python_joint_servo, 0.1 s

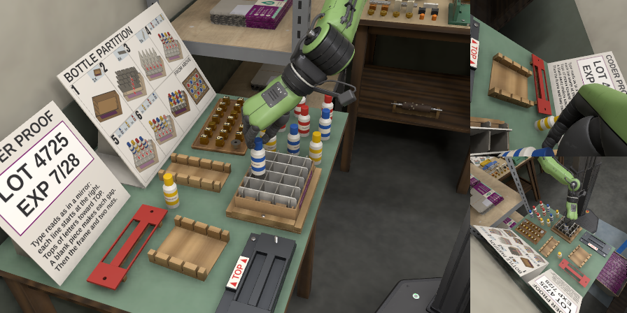R joints -33 54 116 -61 48, 331 -452 153, -9 -37 -93, 96 -28 2, 6, tips 15 31 124, 16 60 125, 6 45 62, -10 43 55. Torso joints 876. Base. Camera 871 25 688, -55 -56 -62, -68 73 -5
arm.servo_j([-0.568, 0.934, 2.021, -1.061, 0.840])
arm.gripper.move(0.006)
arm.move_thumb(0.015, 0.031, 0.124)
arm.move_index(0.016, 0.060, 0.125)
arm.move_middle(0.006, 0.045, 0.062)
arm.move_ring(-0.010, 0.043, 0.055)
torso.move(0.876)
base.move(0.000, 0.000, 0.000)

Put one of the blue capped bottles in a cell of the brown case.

arm.servo_j([-0.618, 0.982, 2.014, -0.958, 0.830])
arm.gripper.move(0.000)
arm.move_thumb(0.016, 0.042, 0.120)
arm.move_index(0.017, 0.051, 0.122)
